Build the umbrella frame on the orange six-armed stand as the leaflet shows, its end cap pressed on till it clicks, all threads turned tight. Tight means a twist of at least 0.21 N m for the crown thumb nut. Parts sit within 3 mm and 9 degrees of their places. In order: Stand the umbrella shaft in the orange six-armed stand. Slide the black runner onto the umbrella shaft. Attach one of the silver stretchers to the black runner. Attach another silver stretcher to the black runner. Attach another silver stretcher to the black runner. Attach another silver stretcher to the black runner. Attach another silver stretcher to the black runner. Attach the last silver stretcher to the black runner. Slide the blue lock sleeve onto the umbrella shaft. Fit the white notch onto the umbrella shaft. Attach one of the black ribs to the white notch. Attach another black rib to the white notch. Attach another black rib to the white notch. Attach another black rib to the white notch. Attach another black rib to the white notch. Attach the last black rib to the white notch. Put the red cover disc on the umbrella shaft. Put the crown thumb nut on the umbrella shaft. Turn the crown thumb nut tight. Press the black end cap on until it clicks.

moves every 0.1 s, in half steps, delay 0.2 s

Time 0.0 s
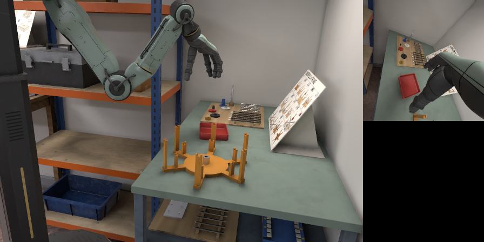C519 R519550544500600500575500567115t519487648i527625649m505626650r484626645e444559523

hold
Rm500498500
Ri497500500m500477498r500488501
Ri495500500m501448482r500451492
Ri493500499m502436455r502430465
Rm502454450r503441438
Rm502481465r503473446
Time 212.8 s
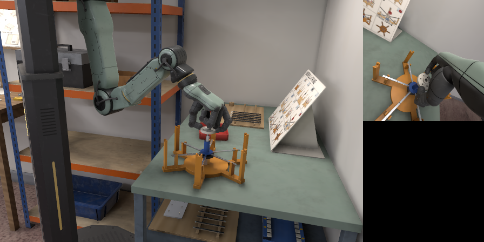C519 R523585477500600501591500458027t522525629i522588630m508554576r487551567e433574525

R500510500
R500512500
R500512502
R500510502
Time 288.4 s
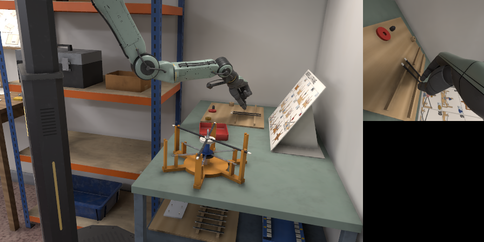C519 R581597607549587495531488594000t520543649i522569650m507553590r487549580e468541550

R506524510500498498500
R502516502
hold
R500500498
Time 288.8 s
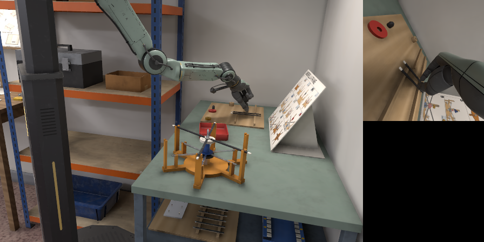C519 R584602612551586496529487595000t520543649i522569650m507553590r487549580e471539553

hold
hold
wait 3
R500514498
R502528498
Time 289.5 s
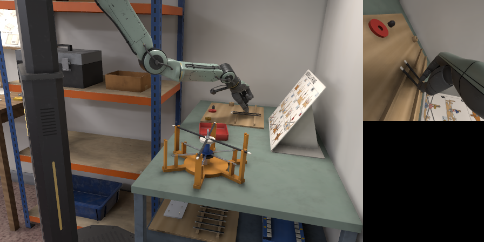C519 R584602612551586497529487595000t520543649i522569650m507553590r487549580e471539553

R502532500500500498500
R500526500
R498514500
hold
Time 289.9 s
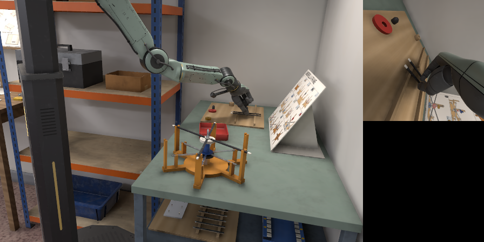C519 R584607612551586497529487595000t520543649i522569650m507553590r487549580e473538553

hold
Rt500502500
Rt500506500i500497501
hold
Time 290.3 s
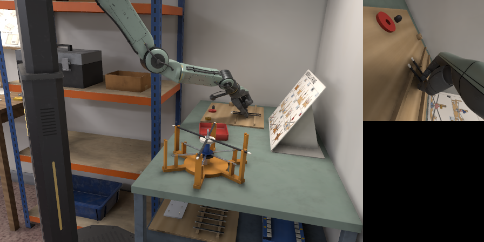C519 R584609612551586497529486595000t520543649i522569650m507553590r487549580e473538553

Rt500504500
Rt501504498i501494497m501500499r500500499
Rt501509496i502490495m501500496r500500496
Rt501513495i502487495
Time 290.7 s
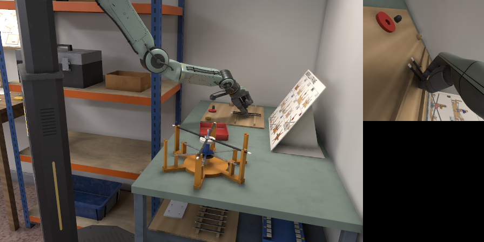C519 R584609612551586497529486595000t519546650i521569651m507553590r487549580e473538553

Rm500500496r500500496
Rm500500496r500500497
Rt502512496m500500496r500500497
Rm500500496r500500497
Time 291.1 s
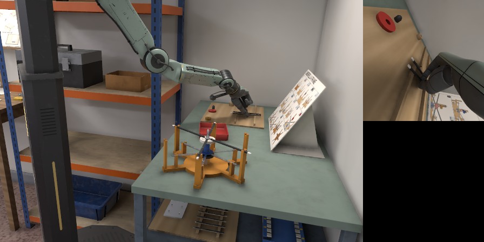C519 R584609612551586497529486595000t519547648i522567650m508553585r487549575e473538553

R500494500m500500496r500501497
R502488500
R500480500m500500497r500501497
R500474500
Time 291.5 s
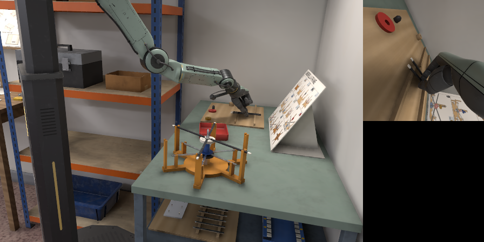C519 R584607612551586497529486595000t519547648i522567650m508553579r487550571e473538553

R498474500m500501497r500501497
R500476500
R500480500
R502486500
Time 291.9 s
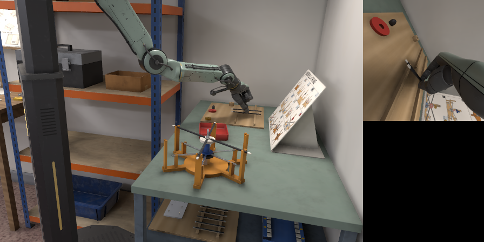C519 R584602612552586497529486595000t519547648i522567650m508554576r487551568e471539552

R500494500
hold
R500500500
hold
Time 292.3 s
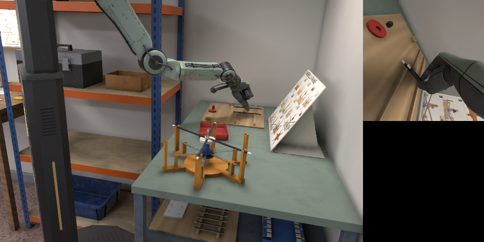C519 R584600612551586497529487595000t519547648i522567650m508554576r487551567e471539552

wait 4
R498484484500506500500
R499470466500514502500
R496468440502526502500
R493470416504536502500t503512496i502489496r500501500
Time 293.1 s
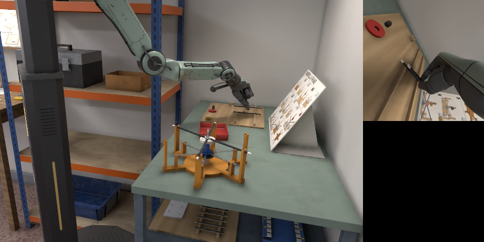C519 R584597608551586494534487593000t519547648i522567650m508554576r487551567e469541551

R487474398504544502500
R485478389502550500500
R481482391500552500500
R479482393500552500500
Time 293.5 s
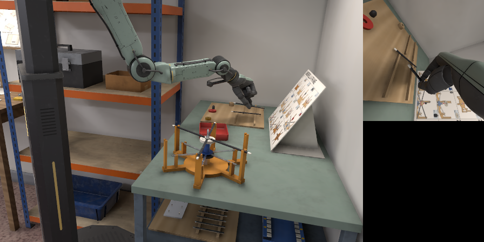C519 R581591586546587482561484577000t520547648i522567650m508554576r487552567e457547544

R477482399500552498500
R475482403500552498500
R473478407500552500500
R471476411498552500500
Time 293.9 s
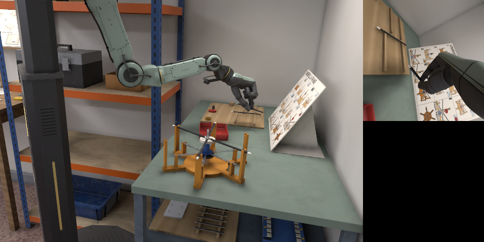C519 R576587566538587469584482552000t520547648i522567650m508554576r487552567e450550541

R469474415496552500500
R468472419496554500500
R470468421498554500500
R470464423498552502500
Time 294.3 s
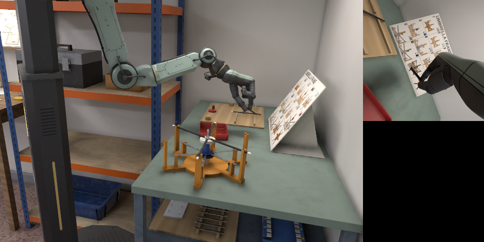C519 R567581543521587456598482511000t520547648i522567650m508554576r487552567e444552539

R472462425496552502500
R472462427496552502500
R472462427498552504500
R474462427498552504500
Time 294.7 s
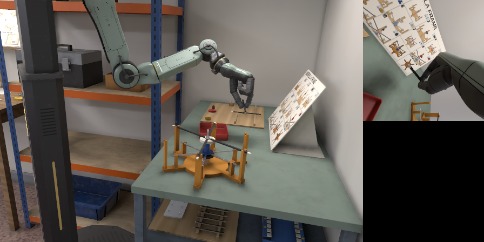C519 R561573528505587451595481477000t520547648i522567650m508554576r487552567e446551539

R476464427498552504500
R476468427498552504500
R476470425500552504500
R476476425500552504500
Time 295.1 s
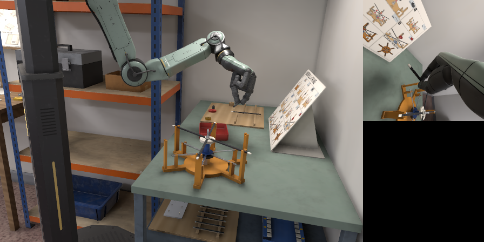C519 R554565512485587453580483442000t520547648i522567650m508554576r487552567e455549539

R478486427500552504500
R480496431500548504500
R484510437500542504500
R488526444502538504500
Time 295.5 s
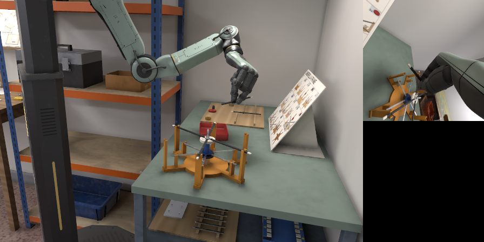C519 R547561496467587464551485416000t520547648i522567650m508554576r487552567e465544536

R489546454502530502500
R491564464500524500500
R493570478500516500500
R496566488500508500500
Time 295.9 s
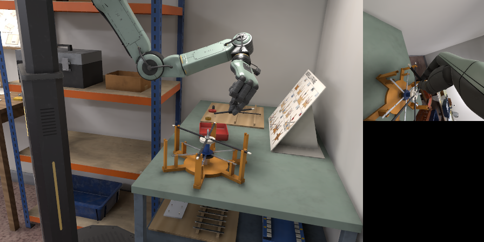C519 R544571484457587476525487404000t520547648i522567650m508554576r487552567e473540530

R498552496
R500538500
R500520500
hold
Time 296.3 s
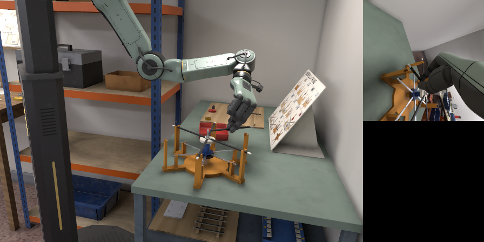C519 R543583483456587478521487403000t520547648i522567650m508554576r487552567e472540530

hold
hold
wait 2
R500502502500502500500
R500506502
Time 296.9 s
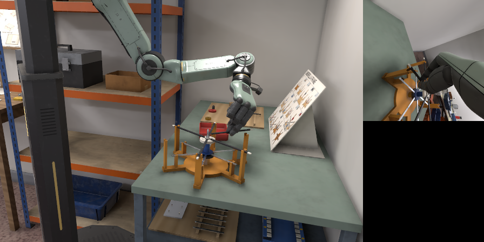C519 R543584483456587478522487403000t520547648i522567650m508554576r487552567e472541530

R502506500
R502504500
R500502500
R498504500
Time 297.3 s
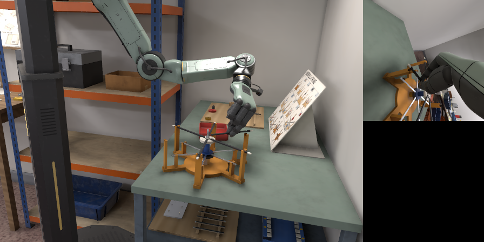C519 R543585483456587478521487403000t520547648i522567650m508554576r487552567e473540530

R498506500
R500504500
hold
hold
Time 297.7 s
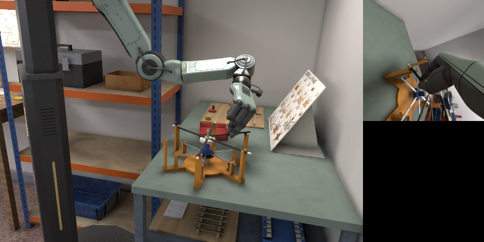C519 R543586483456587478521487403000t520547648i522567650m508554576r487552567e473540530

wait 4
R500506500
R500510500
R500508500
R500504500
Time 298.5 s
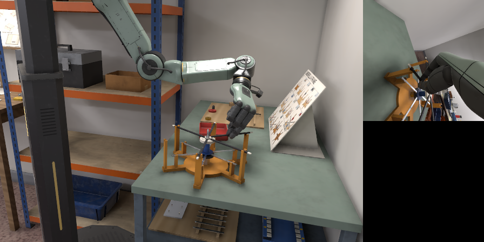C519 R543587483456587478521487403000t520547648i522567650m508554576r487552567e473540530

R500502502
hold
hold
hold
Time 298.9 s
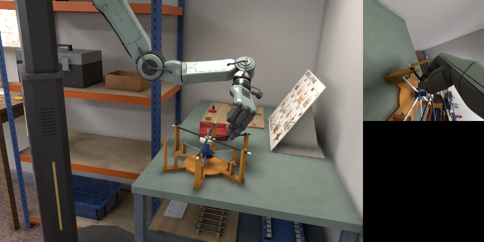C519 R543588483456587478521487403000t520547648i522567650m508554576r487552567e473540530

Rt502506498i501494498
Rt500499500i500499500
Ri500501500
hold
Rt500499500i500501500
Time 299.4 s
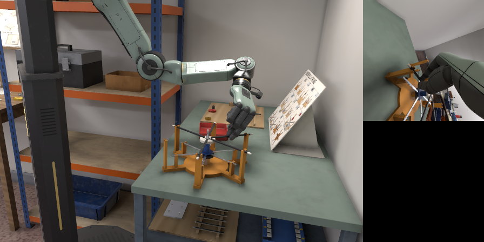C519 R543588483456587478521487403000t520545649i522568650m508554576r487552567e473540530

Ri500501500
Rt500497500i499503500
hold
Rm500500502r500499502
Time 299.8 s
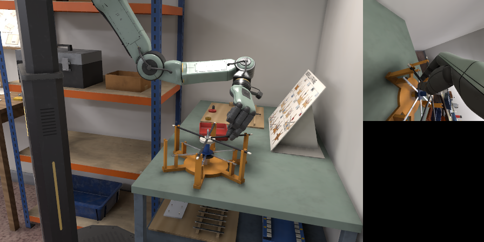C519 R543588483456587478521487403000t520544649i522570650m508554576r487552567e473540530

Rt500498500m500499506r500499506
Rm500497507r500499506
Rm500499508r500499507
Rr500499506
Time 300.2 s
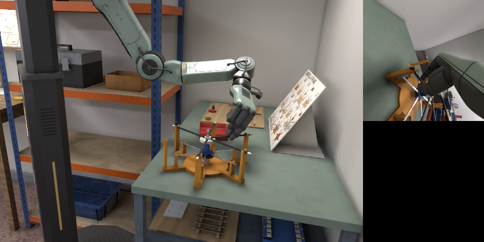C519 R543588483456587478521487403002t520542649i521572650m508553580r487550571e473540530

Rm499501505r500498505
Rr500499503
R500488500t500501500i500498500m500500503
R500466500t500506498i501493498m500500501r500500499
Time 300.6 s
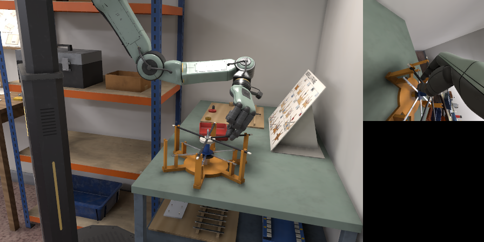C519 R543588483456587478521487403002t520541649i521572650m508552587r487549579e473540530

R502452506500498500500t500501500i500498500m500500501r500500501
R504452516500490502500t500503499i500496499r500500501
R509464530500478502500t501508498i502492497m500500497r500500498
R515476546500468504500t500498500i500501500m500500501r499500500
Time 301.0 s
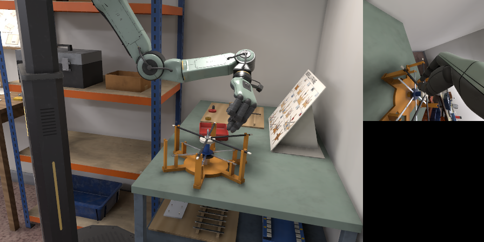C519 R544580484456587478523487404000t520544648i522569650m508552589r487548579e473540530

R518486559500460504500t500502500i500498500m500500499r500500499
R522494567500454502500t500501500i500498500m500500496r500500496
R526502573500450502500t501507498i501492497m500500496r500500496
R526508573502450502500t499496501i499505501m500500503r500500502
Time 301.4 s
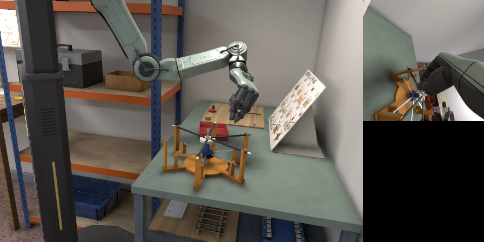C519 R548575494462586467548487413000t520546647i522565649m508552588r486548579e468543534

R526512573502450500500m500499504
R528516573502448500500m500500503
R528518573502448500500m500501501
R528520573502450498500m500501501
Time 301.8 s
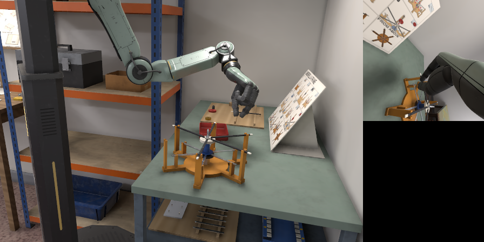C519 R555577510476586454578489438000t519544648i522568650m508552589r486548579e460547539

R528522575502450498500
R530524575502448498500
R530522577504448498500
R530524577504450498500
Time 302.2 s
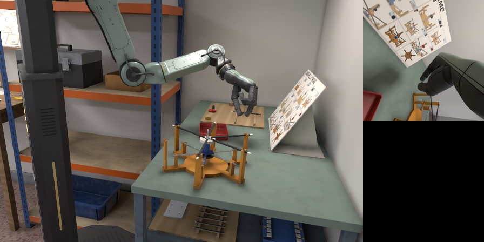C519 R562581526495586449596489473000t519543648i522569650m508553590r486549579e453549540

R530524579504448498500
R530524581504448498500
R529524585504448498500
R529524589504448500500
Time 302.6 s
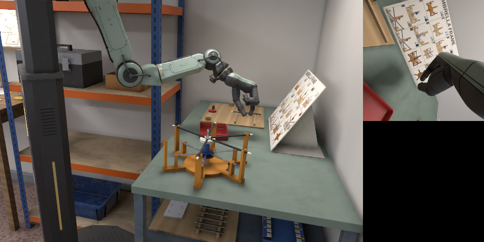C519 R570586544515586452599489512000t519543648i522569650m508553590r486549579e449550541

R529520593504448498500
R529520597504448498500
R527520601504448498500
R525518605504448498500
